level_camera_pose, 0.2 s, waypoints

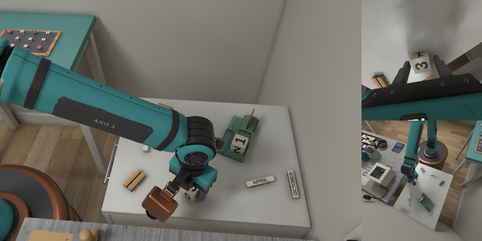R 30 745 372, 0 100 0, 83 0 -55, 60. Camera 1475, 0 77 63, 100 0 0
R507686343500600500583500445060

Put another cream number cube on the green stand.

R507686343500600500583500445029
